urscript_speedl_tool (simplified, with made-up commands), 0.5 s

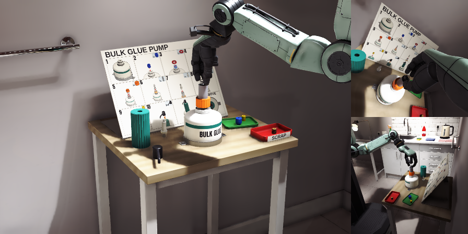R 83 398 1465, -2 100 5, -29 -6 95, 24, tips 20 35 148, 31 78 150, 8 78 150, -13 48 79. Camera 607, 0 34 94, 100 1 0

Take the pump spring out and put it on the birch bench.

speedl(in_tool([0.000, -0.002, 0.004, 0.00, 0.00, 0.00]), a=5)
rq_move(236)
set_thumb([0.000, 0.011, 0.000])
set_index([0.000, -0.017, 0.000])
set_middle([0.000, -0.017, 0.000])
set_ring([0.000, 0.000, 0.000])
